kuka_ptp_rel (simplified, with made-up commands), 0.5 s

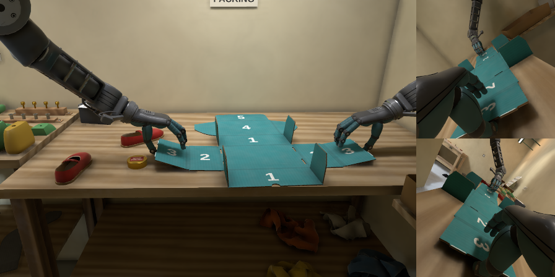R joints -23 54 -21 83 118 -60 -125, 213 -327 24, 0 31 -95, 1 95 31, 61, tips 15 15 124, 21 91 125, 4 91 125, -12 91 122. L joints -35 46 -17 99 105 -47 -112, 181 226 33, 3 -31 -95, -13 94 -31, 59, tips 15 -17 123, 21 -91 126, 4 -91 125, -12 -91 122. Torso joints 559. Base. Camera -640 119 397, 93 -1 -37, -1 -100 0

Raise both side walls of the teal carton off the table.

R: PTP_REL {A1 -0.06, A2 -0.03, A3 0.00, A4 0.06, A5 -0.03, A6 0.05, A7 0.02}
R: GRIP(70.3)
R: SET_thumb({thumb_x 0.4, thumb_y -12.1, thumb_z 0.7})
L: PTP_REL {A1 1.16, A2 -1.28, A3 -0.77, A4 -2.01, A5 -0.31, A6 -0.38, A7 -1.00}
L: GRIP(74.4)
L: SET_thumb({thumb_x -1.1, thumb_y 16.1, thumb_z 0.7})
